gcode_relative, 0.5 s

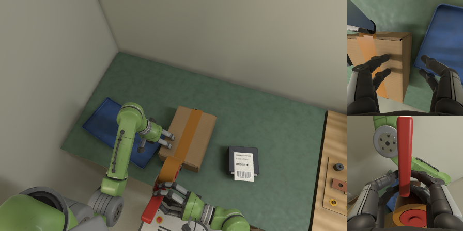R 234 58 1102, 0 100 0, 55 0 84, 15, tips 19 -15 146, 18 16 146, -18 15 145, -18 -17 146. L 445 153 968, 10 -28 -95, 1 96 -29, 67, tips 19 41 147, 18 -42 146, -18 -42 147, -18 42 147. Base. Camera 183 -72 1901, 38 21 -90, 37 -93 -6

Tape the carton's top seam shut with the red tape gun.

T1 G91 G1 X1.0 Y0.0 Z-21.9 A0.0 B-9.2 C0.0 S0.6
T1 M100 (ring) 0.0 -1.0 0.5
T2 G91 G1 X-1.4 Y-0.5 Z0.5 A0.0 B-0.1 C0.0 S64.1
